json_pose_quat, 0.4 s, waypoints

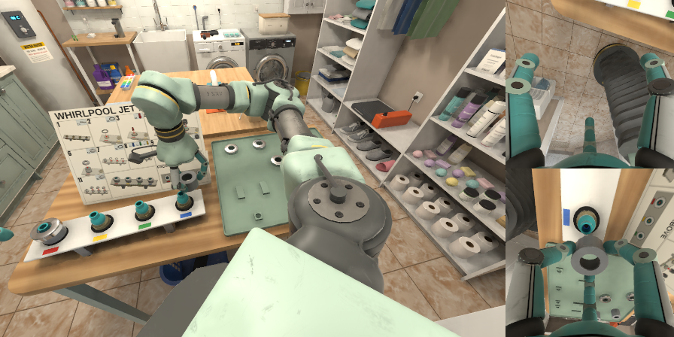R 407 -293 148, 0 0 -100, 45 -89 0, 44, tips 0 -31 146, 26 15 146, -26 15 146. L 484 88 261, 0 0 -100, 0 -100 0, 142, tips 0 82 147, 71 -41 147, -71 -41 147. Base. Head -59 45. Camera 68 -71 558, 36 -61 -71, -86 -51 0
{"right": {"position": [0.407, -0.293, 0.148], "rotation": [0.001, 0.973, 0.233, -0.002], "gripper": 0.044, "thumb": [0.000, -0.031, 0.146], "index": [0.026, 0.015, 0.146], "middle": [-0.026, 0.015, 0.146]}, "left": {"position": [0.484, 0.088, 0.261], "rotation": [0.001, -1.000, 0.000, 0.001], "gripper": 0.142, "thumb": [0.000, 0.082, 0.147], "index": [0.071, -0.041, 0.147], "middle": [-0.071, -0.041, 0.147]}, "base": [0.000, 0.000, 0.000], "head": [-1.034, 0.785]}

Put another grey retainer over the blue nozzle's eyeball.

{"right": {"position": [0.419, -0.263, 0.146], "rotation": [0.001, 0.952, 0.307, -0.001], "gripper": 0.030, "thumb": [0.000, -0.018, 0.142], "index": [0.009, 0.006, 0.139], "middle": [-0.008, 0.005, 0.139]}, "left": {"position": [0.483, 0.088, 0.261]}}
